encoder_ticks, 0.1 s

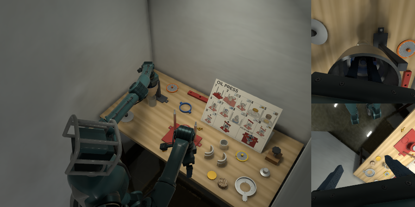R joints 146 21 -114 82 -39 98 -126, 406 -92 1203, 0 0 -100, 0 100 0, 110. L joints 114 25 119 59 -131 -71 -139, 412 645 919, 0 0 -100, 93 37 0, 21. Torso joints 335. Base. Camera 203 -694 2307, 11 65 -75, 97 -24 -6
3712,2283,747,2983,1601,3166,610,110,3344,2336,3407,2717,555,1239,464,21,335,0,0,2048

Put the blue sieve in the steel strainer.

3713,2283,747,2983,1601,3166,610,110,3358,2330,3392,2714,552,1222,466,21,335,0,0,2048
